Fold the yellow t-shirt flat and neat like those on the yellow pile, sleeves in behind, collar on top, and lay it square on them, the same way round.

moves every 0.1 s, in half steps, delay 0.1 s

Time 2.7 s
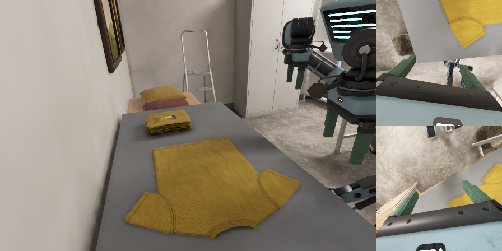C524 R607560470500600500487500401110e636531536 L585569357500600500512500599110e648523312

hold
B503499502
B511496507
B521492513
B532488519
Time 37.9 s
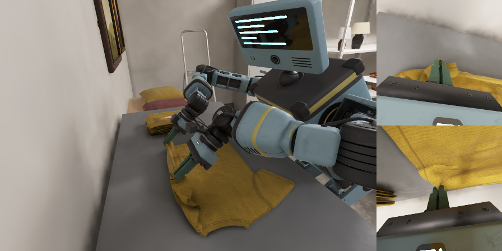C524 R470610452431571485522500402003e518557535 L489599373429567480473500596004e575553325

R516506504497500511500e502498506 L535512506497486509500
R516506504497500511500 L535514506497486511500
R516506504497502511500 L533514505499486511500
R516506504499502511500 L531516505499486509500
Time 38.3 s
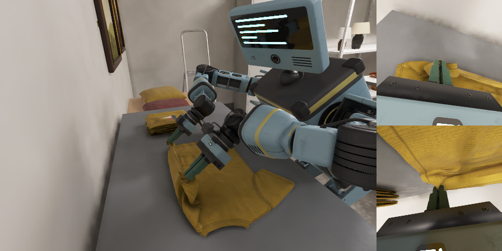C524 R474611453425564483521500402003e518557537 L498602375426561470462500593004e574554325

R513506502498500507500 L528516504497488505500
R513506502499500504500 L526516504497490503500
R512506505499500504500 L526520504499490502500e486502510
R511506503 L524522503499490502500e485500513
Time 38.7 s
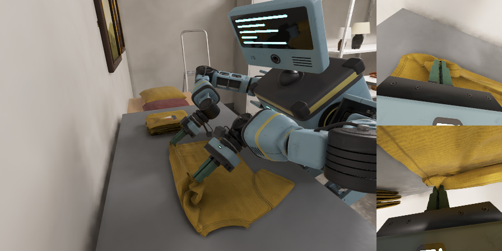C524 R476612454422560483521500402003e518559537 L503605376427558464456500590004e571555327

R511508503499500502500 L522522504499490502500
R509508501 L520522504499492502500
R507506502 L513516502
L504504499500498500500
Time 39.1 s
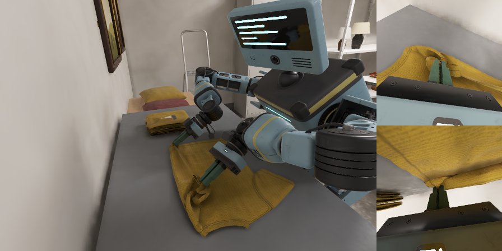C524 R479614454421559482522500402003e518560537 L508609377428556459450500587004e568557329

hold
hold
hold
R502502501 L508506506500498500500
R504504501 L518512511501496498500
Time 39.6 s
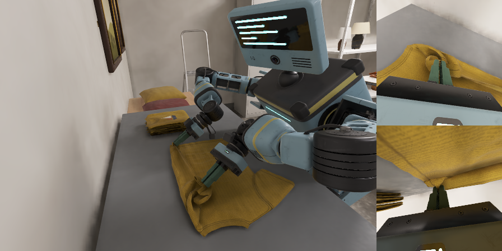C524 R479614454421559482522500402003e518560537 L508609376429556458449500586004e567557330

R507506502 L521514513
R507506502501500498500 L518512511501496498500
R507506502 L516510510503496497500
R504504501 L516510510503496497500
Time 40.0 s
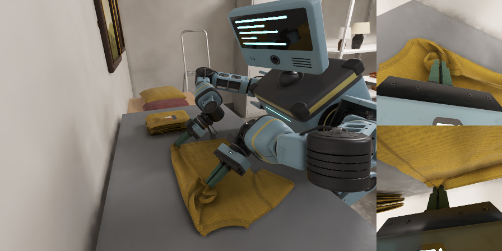C524 R480615455422560483521500402003e517560537 L512612379431558457447500585004e565559331

R504504501499500498500 L515510508503496497500
R504504501501500498500 L512508507501496496500
R504504501501500498500 L510506505501496496500
R504502501 L507506504501496498500
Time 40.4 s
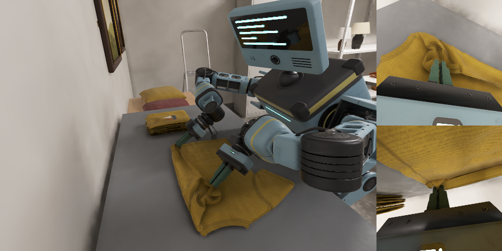C524 R481616455423561483522500402003e517561537 L515614381434561456444500583004e563560333

R502502501 L505506503
R502502501500500500512 L503504503502500499510
L503502503e499494504
R502500499500500500514 L504502501500500500516
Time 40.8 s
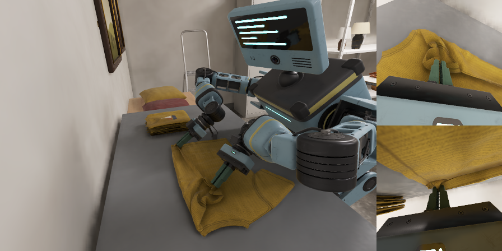C524 R482616455423561483522500402015e517561537 L516615381435562456444500583014e563560333

R502500501499500498500 L504502501499500498500
R504502501501500498510 L504502501501500498510
R507500502501500498500 L505502503501500498500
R509500501501500498510 L507502502501500498510
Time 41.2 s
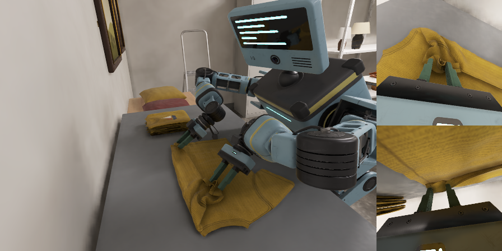C524 R483617455424562483522500402035e518561538 L517615382436563456444500583034e563559333

R507500502501500496500 L509502501501500498500
R509502501 L509500501501500498500
L506500500
hold
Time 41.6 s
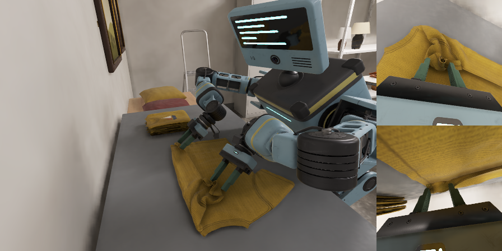C524 R485617456425564483522500402045e518560538 L519616382437564457444500583044e563560333

hold
hold
R504494501500500494503 L504492501505502494503
R511488503503500489506 L509484501507504489506
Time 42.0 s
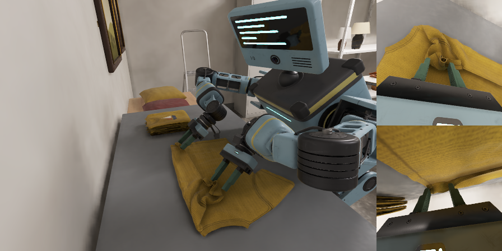C524 R485616456427566484522500402051e518560538 L519615382438567459445500583050e564559332

R513484502504500486500 L510480499507506488500
R513486502504500486503 L510482499507508488503
R511484501502500487500 L508482500507506488500
R509484501502500487503 L506482498507506488503
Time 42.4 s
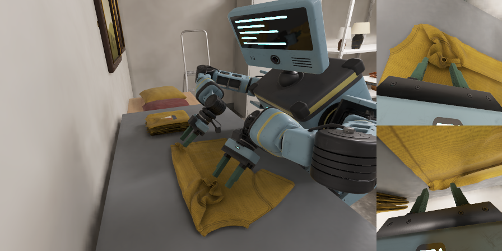C524 R488613456433573485522500402054e519557539 L521611382442573464448500586053e569557328

R507484502504500486500e505480496 L506482498507506488500
R508484500504500486503e505478496 L506482498507506488503
R508484498502500487500 L503482497507506488500e523488485
R504484499502500485504 L503484497507506488504e521488487
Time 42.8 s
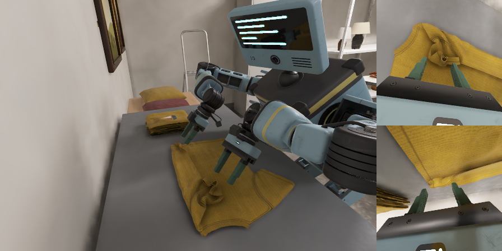C524 R489610456441579487521500402060e520553539 L522607382447580471453500588059e574555325

R504484499503500482500 L503482497506508486500e521488487
R504484499505500482503 L503484497507508483504
R504484499505500482500 L501484496507508481500
R503484497504500480504 L499486496506508479504
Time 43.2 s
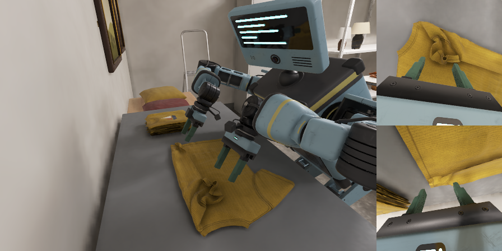C524 R490606456452587489521500402067e520550538 L523603381456587479458501591067e577553323

R501482498504500480500 L498484494506508479500
R501482496504500480504 L496484493507508481503
R502482493504500480500 L493484492507508481500
R500482494504500480504 L493486492506508479504
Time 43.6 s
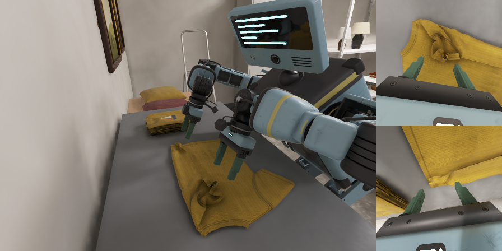C524 R490602455466594492521500402075e520549535 L522600380468594486464501593074e579552322

R498482494505500482500 L491486492505508482500
R498482494504500480503 L489486493505508482504
R498482492504500480500 L489484491506508479500
R496482493504500480504 L486484490506508479504
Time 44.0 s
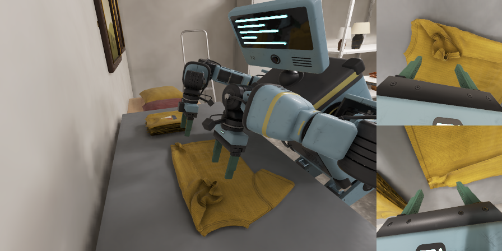C524 R490598454480598495521499402082e519548530 L520596378481598492470502595082e577552323

R495482491505500482500 L484486490507508481500
R495480491505500482504 L484486490507508481503
R493478490504498480500 L484486488507508481500
R493480490505498482500 L484486490505508482500
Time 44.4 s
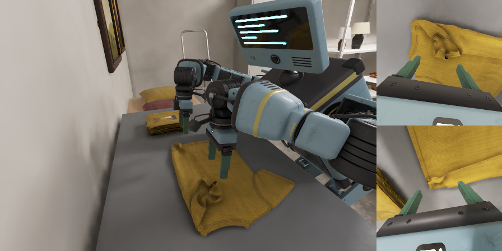C524 R489593451497600499522499402090e518548524 L516593375497600499477500597089e574552326

R496490493503500489500 L490492495503504489500
R499496498
hold
hold
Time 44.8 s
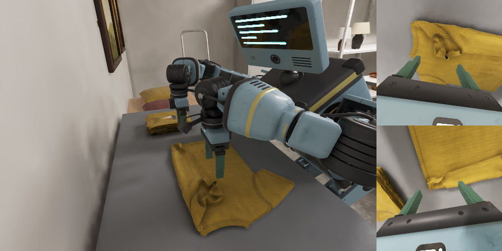C524 R488592451500600500522499402090e518548521 L515592375500600500478500598089e572552327

R489512504501500502491 L489510505500500500492e495496506
R477522507500500500482 L478522511500498500484
R473528508 L475526514
R475526506500500500491 L477524513500498500491
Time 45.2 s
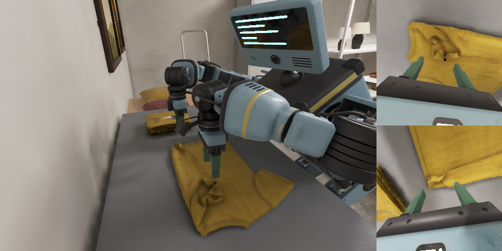C524 R485596452500600499522499402072e517550521 L512596377500600500478500597073e569552329

R476524505 L479524513500498500500
R479522506500500500491e498508501 L481524512501496502492
R481524506e498508499 L481524512
R483522505500500500491e498508499 L483524512500498500492
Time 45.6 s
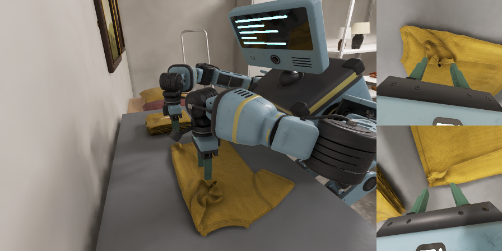C524 R479602453500600500522500402047e516552520 L507601380500600500475500597050e566554332

R485522505 L485524511500498500500
R485522505501500502491 L486522509500498500492
R489522504 L490522507500498500500
R490522503500500500491 L492520507500496500491
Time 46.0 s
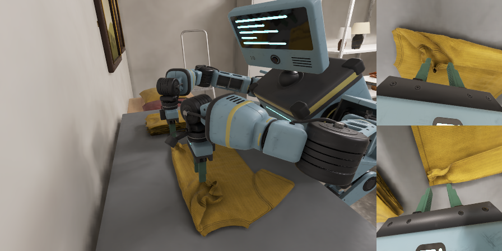C524 R477606454500600500522500402036e515555520 L504606382500600500474500597041e563557334

R494522502 L495520504
R496520501 L496520501
R498520499 L498522501500498500500
R500520500 L500520500
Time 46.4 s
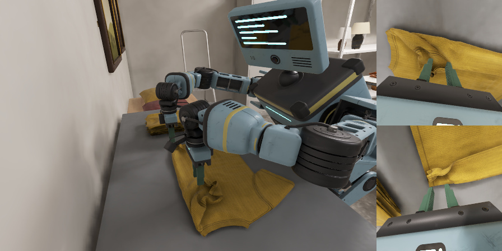C524 R476610454500600500522500402027e515557520 L503610382500600500472500596032e562559334

R500520500 L500520500
R500518500 L500518500
R500518500 L500518500
R500518500 L502518499e501502498
